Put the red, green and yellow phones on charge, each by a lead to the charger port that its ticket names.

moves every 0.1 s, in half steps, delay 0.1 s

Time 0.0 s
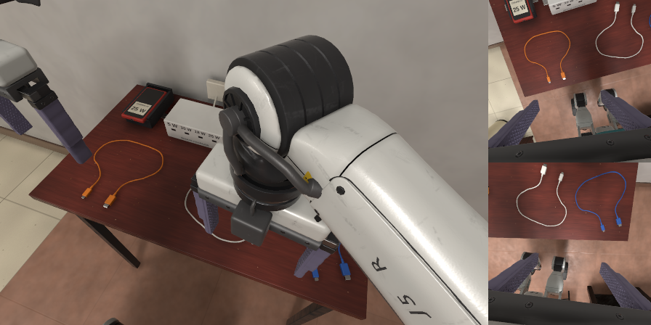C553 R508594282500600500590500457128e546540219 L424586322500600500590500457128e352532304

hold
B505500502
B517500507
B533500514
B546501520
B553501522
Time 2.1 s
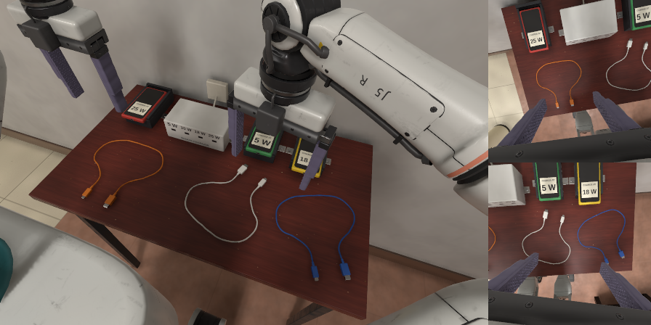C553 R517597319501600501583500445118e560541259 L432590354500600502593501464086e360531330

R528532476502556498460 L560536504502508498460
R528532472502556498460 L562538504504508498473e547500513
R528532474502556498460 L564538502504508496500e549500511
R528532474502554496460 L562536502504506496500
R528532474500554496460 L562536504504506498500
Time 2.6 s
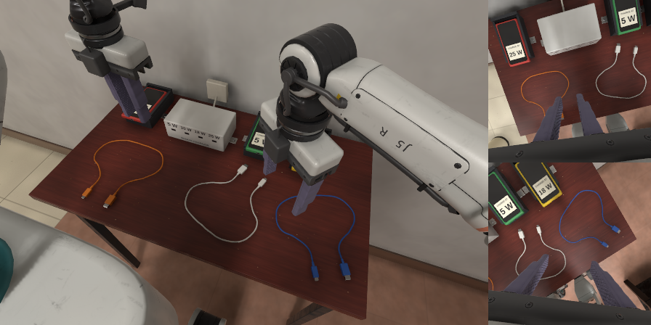C553 R524606313504600502544500410076e564544250 L449600354502600504590500457030e373532334

R528532472500556496465 L562536504504508498500
R530532472500556496500e510510473 L562538502502508496500
R528530472500554496500e510510473 L562536504502506496500
R528530474500554496500e510514477 L562536504504506498500
R528532472498556498500e512518477 L562536502504508498500
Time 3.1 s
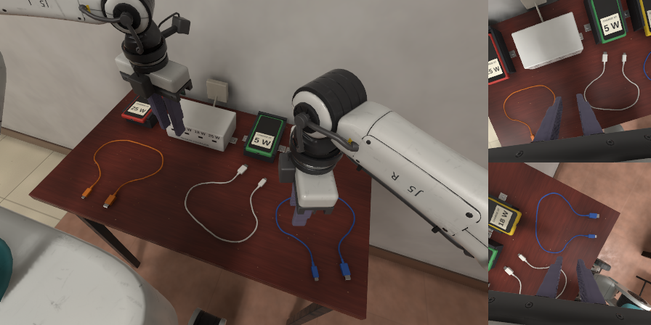C553 R532615305508600500494500400030e567547243 L466610355504600507588500452030e388535338

R528532472498556498500 L562536502504508496500
R526532472498556496500e515534483 L562536504504508496500
R526532472498556496500 L562538504504508498500
R526532472498554496500 L564538502502506498500e558522496
R526534472498554498500 L562536502502506496500
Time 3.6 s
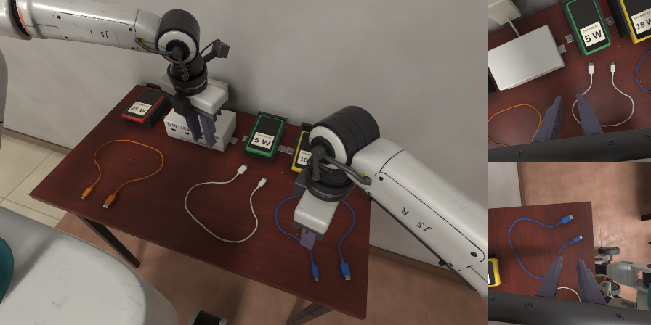C553 R539624297509599493444500417030e571555237 L483620356505599510584501445030e404541339

R524536474498556498500e511538481 L562536504504508496500
R522538475496556498500e511538485 L560540504504508496500
R520538477496554498500e507532486 L558544502504506496500
R517540481496554498500e507532486 L552546503504506496500
R511538487496556498500e507528492 L538548503504508498500
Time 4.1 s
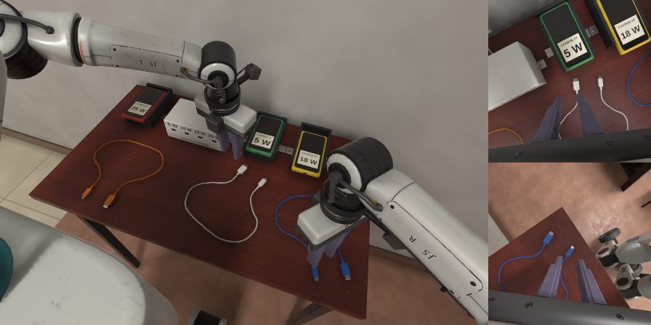C553 R545634290506599486410500456030e573564232 L499631356509599512580500440030e419549337

R505534492498554498500e502514498 L524544502502508498500
R500524498498540498500e502508500 L510536501502506496500
R500516500498526500500e502510502 L504524502
R498508500500514500500 L500512500
hold
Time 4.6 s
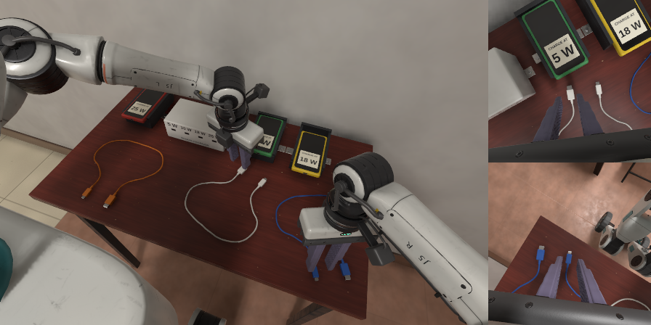C553 R546641289501598482400500493030e574569232 L504641357511599513577500436030e424556337

R500500500
hold
L500504502
L504524504500498500500
L508546507500496500500
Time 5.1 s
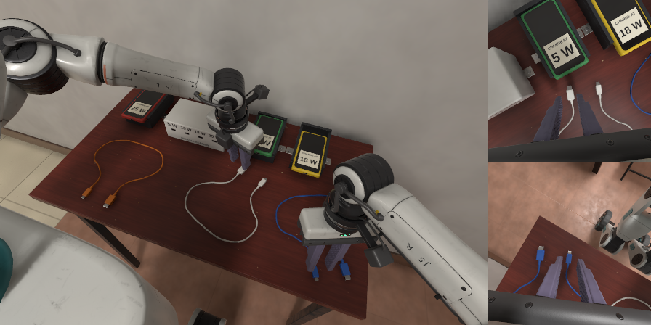C553 R546641289501599483400500494030e574569231 L504642357511598513577500437030e424556337

L506548502
L502534500
L500518500
hold
hold
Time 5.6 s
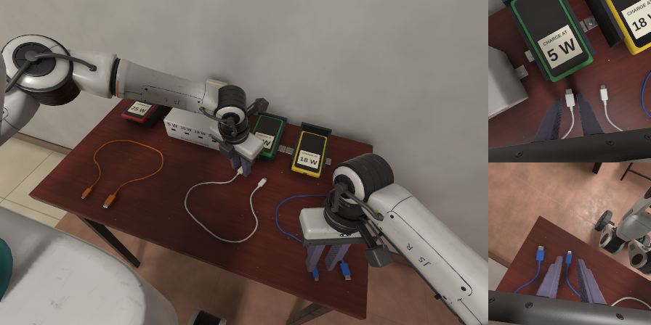C553 R546641289501599483400500493030e574569231 L505651357511598513578500438030e426562338

hold
hold
L500500500500500500470
hold
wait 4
L500494500
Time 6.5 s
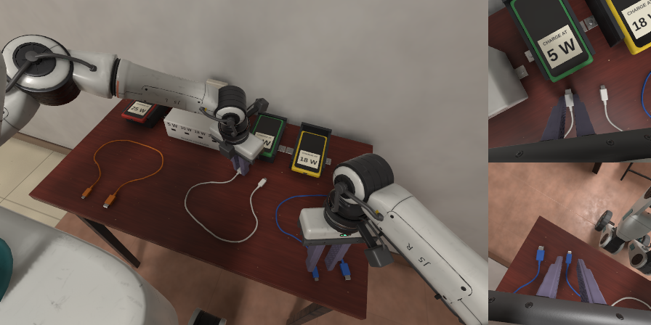C553 R546641289501599483400500493030e574569231 L505651357511598514578500438016e426562338

L494474500
L484450501500498500500
L462432505500494500500
L437428514500488502500
L408450522500484502500e421444513
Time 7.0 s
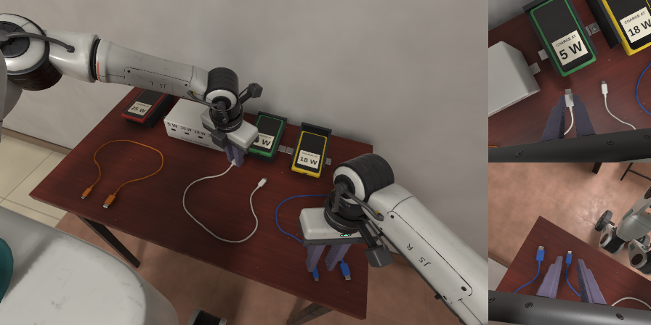C553 R546641289501599483400500493030e574569231 L499640358511598514580500440016e421555339

L388478529500482502500e405454516
L377494534498480500500e397466517
L377498536498480502500
L377502536500480502500
L381506536500480502500
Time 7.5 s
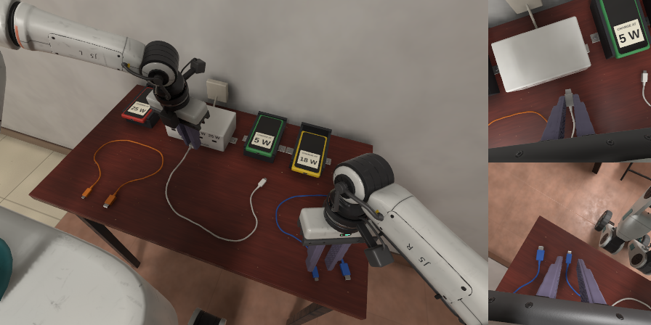C553 R546641289501599483400500493030e574569231 L468634367508598516589500455016e396544343

L405518540500482502500
L435530544500486502500e464512506
L469534538500490502500
L496528530
L505516514
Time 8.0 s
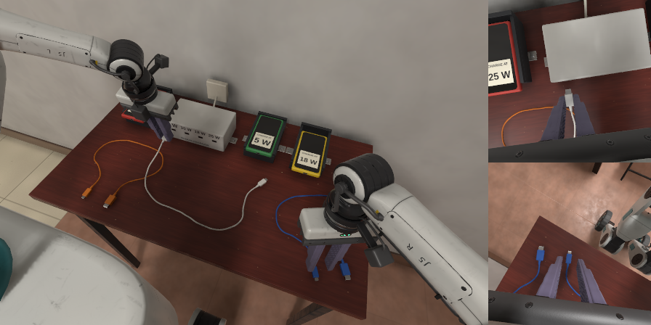C553 R546641289501599483400500493030e574569231 L450641378505598516595500468016e379546345

L502506504500498500500
hold
L500500500500500500500
hold
L502500506
L503500512
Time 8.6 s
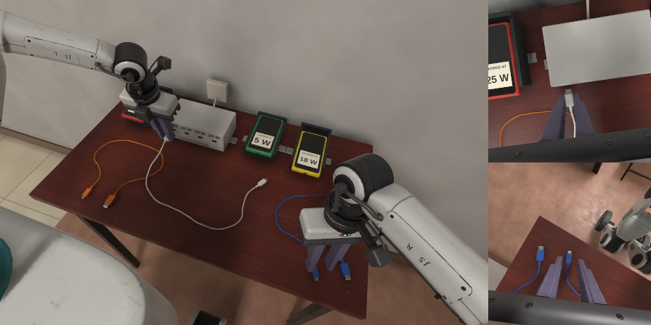C553 R546641289501599483400500493030e574569231 L450642379505598517595500468016e381547346

L505500514
L507500515
L507500516504500498500
R500502500 L507500520506500498500
R502514502 L508500527506500498500
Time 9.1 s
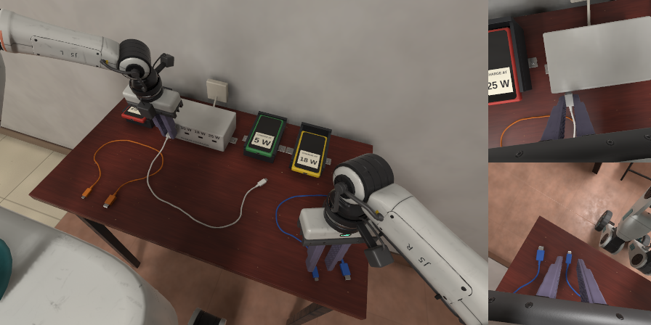C553 R546641289501599483400500493030e574569231 L451642382505598517595501468016e382549346

R502528504498498500500 L510500531
R502536504 L510502531506500496500
R502538502e502516506 L507500520
R502532502e502516502 L503500510504500498500
R502524502e502514498 L498500500502500498500
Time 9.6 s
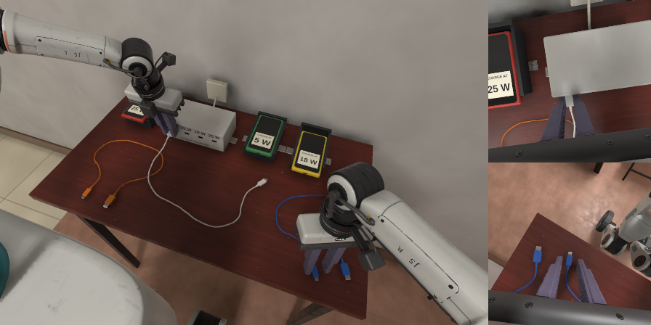C553 R546648289502598482400500492030e575571233 L452642383505598517595501468016e384550347

R500512502e502506498 L498500496500500498500
hold
hold
hold
hold
hold
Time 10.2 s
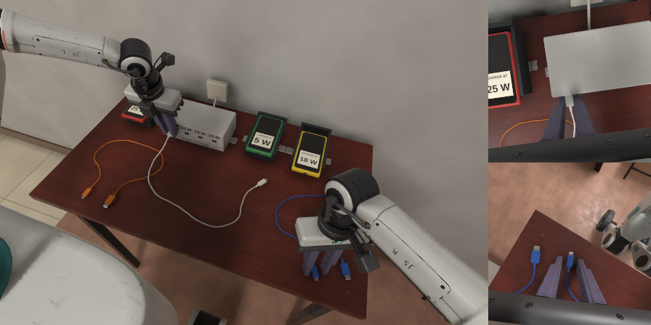C553 R546651289501598482400500493030e575572233 L452642383506598517595500468016e383549347

R500498498
hold
hold
hold
R500500500500500500470 L498500496500500502514
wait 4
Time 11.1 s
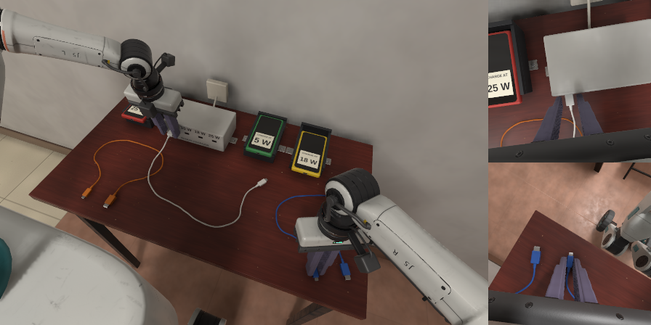C553 R546651289501598482400500493012e575572233 L452642383505598517595501468030e383549347

hold
R498496500 L500494500
R498488502500498500500 L500484498500496500500
R500478506500490500500 L496474494500486500500
R501472508500476500500 L491468489500472500500
R501468508500462500500 L483470483498458500500
